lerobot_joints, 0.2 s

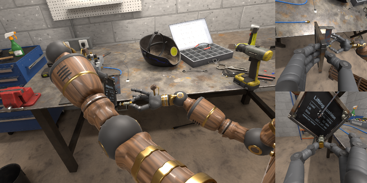R joints 14 3 89 71 -43 19, 705 -110 67, 77 63 -8, 63 -77 8, 10, tips 0 -14 144, 23 81 144, 0 14 146, -23 79 145. L joints 72 -10 43 -149 98 -129, 768 -2 230, 14 -57 -81, -85 -49 20, 8, tips 0 15 145, 23 -7 146, 0 -10 147, -23 -9 147. Torso joints 771. Camera 196 308 596, 61 -55 -57, -72 -69 -10
{"right_j1.pos": 13.6, "right_j2.pos": 2.9, "right_j3.pos": 89.0, "right_j4.pos": 71.5, "right_j5.pos": -42.6, "right_j6.pos": 19.5, "right_grip.pos": 8, "right_thumb_x.pos": 0.0, "right_thumb_y.pos": -14.3, "right_thumb_z.pos": 144.1, "right_index_x.pos": 23.0, "right_index_y.pos": 80.8, "right_index_z.pos": 144.2, "right_middle_x.pos": 0.0, "right_middle_y.pos": 13.7, "right_middle_z.pos": 145.7, "right_ring_x.pos": -23.0, "right_ring_y.pos": 79.1, "right_ring_z.pos": 144.9, "left_j1.pos": 71.8, "left_j2.pos": -9.6, "left_j3.pos": 43.1, "left_j4.pos": -149.5, "left_j5.pos": 98.4, "left_j6.pos": -128.5, "left_grip.pos": 6, "left_thumb_x.pos": 0.0, "left_thumb_y.pos": 15.2, "left_thumb_z.pos": 145.3, "left_index_x.pos": 23.0, "left_index_y.pos": -6.8, "left_index_z.pos": 146.1, "left_middle_x.pos": 0.0, "left_middle_y.pos": -10.1, "left_middle_z.pos": 146.8, "left_ring_x.pos": -23.0, "left_ring_y.pos": -8.6, "left_ring_z.pos": 146.5, "t1.pos": 770.8}

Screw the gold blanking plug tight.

{"right_j1.pos": 13.4, "right_j2.pos": 2.7, "right_j3.pos": 89.2, "right_j4.pos": 71.6, "right_j5.pos": -42.4, "right_j6.pos": 43.6, "right_grip.pos": 0, "right_thumb_x.pos": 0.0, "right_thumb_y.pos": 2.4, "right_thumb_z.pos": 136.0, "right_index_x.pos": 23.0, "right_index_y.pos": 80.4, "right_index_z.pos": 144.4, "right_middle_x.pos": 0.0, "right_middle_y.pos": -11.6, "right_middle_z.pos": 132.9, "right_ring_x.pos": -23.0, "right_ring_y.pos": 79.0, "right_ring_z.pos": 145.0, "left_j1.pos": 71.4, "left_j2.pos": -9.4, "left_j3.pos": 44.2, "left_j4.pos": -149.0, "left_j5.pos": 98.9, "left_j6.pos": -128.3, "left_grip.pos": 0, "left_thumb_x.pos": 0.0, "left_thumb_y.pos": -9.8, "left_thumb_z.pos": 132.3, "left_index_x.pos": 23.0, "left_index_y.pos": 9.7, "left_index_z.pos": 136.5, "left_middle_x.pos": 0.0, "left_middle_y.pos": 2.1, "left_middle_z.pos": 142.4, "left_ring_x.pos": -23.0, "left_ring_y.pos": 0.3, "left_ring_z.pos": 143.5, "t1.pos": 771.0}
